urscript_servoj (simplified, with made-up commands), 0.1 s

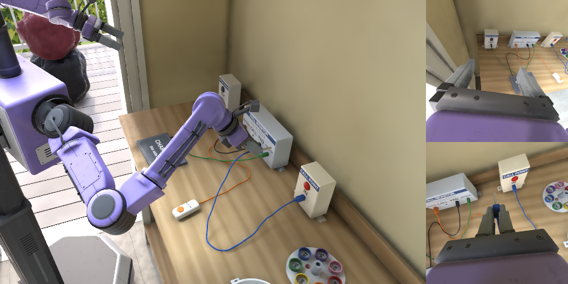R joints 131 116 76 115 34 97 -2, 413 -623 218, 57 -35 -74, -52 -85 0, 15. L joints 154 51 59 133 78 40 43, 447 30 341, 64 -58 -50, -67 -74 0, 94. Torso joints 723. Camera -265 -1040 852, 60 51 -62, 66 -75 2
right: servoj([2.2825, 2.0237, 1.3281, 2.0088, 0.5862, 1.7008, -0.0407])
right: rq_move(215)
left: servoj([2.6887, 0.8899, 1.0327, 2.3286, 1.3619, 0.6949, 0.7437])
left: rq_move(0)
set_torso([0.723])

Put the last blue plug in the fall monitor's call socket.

right: servoj([2.2893, 1.8890, 1.3281, 2.0554, 0.5714, 1.7867, 0.0670])
right: rq_move(255)
left: servoj([2.6883, 0.8903, 1.0324, 2.3281, 1.3630, 0.6946, 0.7421])
